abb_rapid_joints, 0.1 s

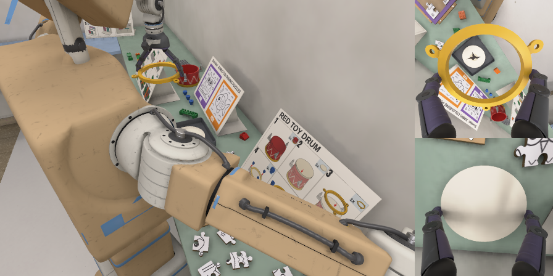R joints 72 71 -110 72 -52 5 20, 291 -586 27, 0 0 -100, 28 96 0, 126, tips 0 -83 141, 0 83 142. L joints 139 38 -122 116 -75 33 106, 342 287 346, 0 0 -100, -57 82 0, 126, tips 0 87 138, 0 -84 140. Torso joints 581. Base. Camera -112 -519 765, 50 60 -63, 76 -65 -2
T_ROB_R: MoveAbsJ [72.4,71.5,-110.4,72.2,-52.4,5.0,20.1], vmax, fine, tool0;
T_ROB_R: g_MoveTo 126.1;
T_ROB_R: Set_thumb [0.0,-83.0,141.3];
T_ROB_R: Set_index [0.0,82.9,141.8];
T_ROB_L: MoveAbsJ [138.7,38.2,-122.0,116.1,-74.6,33.0,106.4], vmax, fine, tool0;
T_ROB_L: g_MoveTo 126.1;
T_ROB_L: Set_thumb [0.0,87.5,137.9];
T_ROB_L: Set_index [0.0,-84.2,139.8];
Set_torso [580.8];
Set_base [0.0,0.0,0.0];

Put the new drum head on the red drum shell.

T_ROB_R: Set_thumb [0.0,-80.2,142.2];
T_ROB_R: Set_index [0.0,72.9,145.8];
T_ROB_L: Set_thumb [0.0,75.5,143.8];
T_ROB_L: Set_index [0.0,-65.2,146.9];
